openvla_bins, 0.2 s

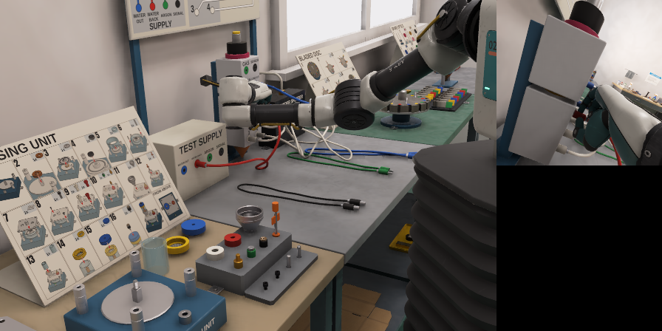R 15 -167 1557, 8 56 83, 48 -75 46, 2, tips 15 35 106, 18 58 109, 7 45 62, -10 43 56, -22 42 51. Base. Camera 548, -4 -94 -34

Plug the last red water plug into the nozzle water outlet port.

125 128 130 130 133 133 1 128 128 128 128 128 128 128 128 128 128 128 128 128 128 128 128 128 128
